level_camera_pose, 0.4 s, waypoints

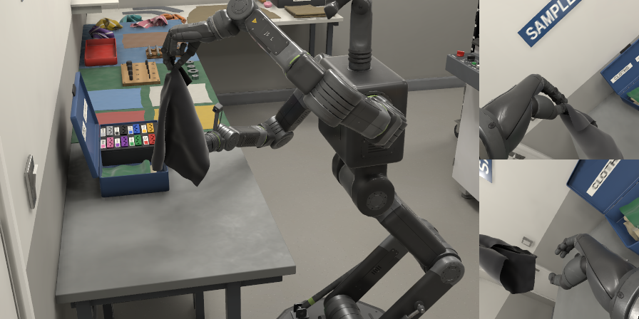R -162 775 1650, -2 -14 -99, -100 1 2, 44, tips 15 18 124, 24 76 126, 6 76 125, -10 41 66, -21 40 59. L -167 470 1499, -43 90 3, 90 43 -6, 0, tips 16 -38 125, 25 -50 126, 8 -50 127, -10 -43 56, -22 -42 51. Base. Camera 1808, 0 44 90, 100 1 0
R459694662498486401400501502044t500500500i500500500m500500500r500500500l500500500 L458617625457590503590543494000t500500500i500500500m500500500r500500500l500500500 B500500500

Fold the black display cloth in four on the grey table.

R459694663498486401400500502044m500499500r500500499 Lt501475490i495511495m496513493
